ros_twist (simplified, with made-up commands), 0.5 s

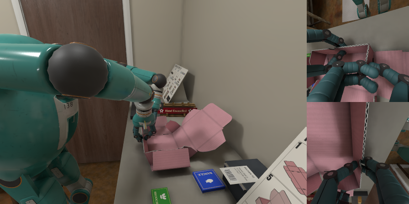R 434 -40 45, -3 30 -95, -99 -10 0, 0, tips 0 -7 144, 12 6 146, -12 7 146. L 465 17 57, -25 -39 -89, 10 90 -42, 0, tips 0 31 129, 12 21 97, -12 21 93. Base. Camera 430 -646 425, 8 94 -33, 100 -9 -2

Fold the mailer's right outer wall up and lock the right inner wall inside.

right_twist: {linear: {x: 0.000, y: 0.000, z: 0.000}, angular: {x: 0.00, y: 0.00, z: 0.00}}
right_gripper: {position: 0.000}
right_thumb: {thumb_x: 0.000, thumb_y: 0.000, thumb_z: 0.000}
right_index: {index_x: 0.000, index_y: 0.000, index_z: 0.000}
right_middle: {middle_x: 0.000, middle_y: 0.000, middle_z: 0.000}
left_twist: {linear: {x: -0.041, y: -0.057, z: -0.001}, angular: {x: -0.24, y: 0.09, z: -0.48}}
left_gripper: {position: 0.000}
left_thumb: {thumb_x: 0.000, thumb_y: 0.000, thumb_z: 0.000}
left_index: {index_x: 0.000, index_y: 0.000, index_z: 0.000}
left_middle: {middle_x: 0.000, middle_y: 0.000, middle_z: 0.000}
cmd_vel: {linear: {x: 0.000, y: 0.000}, angular: {z: 0.000}}
